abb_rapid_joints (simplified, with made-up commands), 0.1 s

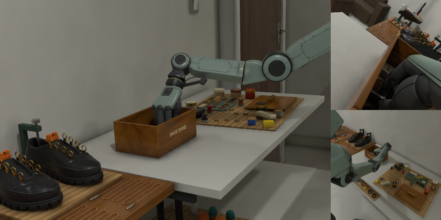R joints -14 53 46 40 -85 -69, 738 305 36, -2 9 -100, 10 99 8, 0, tips 20 48 148, 30 66 150, 9 66 148, -14 52 67. Torso joints 519. Base. Camera 85 1625 481, 44 -87 -24, -90 -44 -5
MoveAbsJ [-13.6,52.9,45.7,39.7,-85.3,-68.9], v10, fine, tool0;
g_MoveTo 0.0;
Set_thumb [19.8,48.1,147.9];
Set_index [29.8,66.4,149.5];
Set_middle [9.2,66.0,148.4];
Set_ring [-14.3,51.6,67.3];
Set_torso [519.3];
Set_base [0.0,0.0,0.0];

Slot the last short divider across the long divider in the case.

MoveAbsJ [-13.6,53.1,44.5,39.8,-84.6,-69.4], v50, fine, tool0;
Set_thumb [22.5,72.3,137.8];
Set_index [27.8,54.4,144.8];
Set_middle [7.5,54.1,142.8];
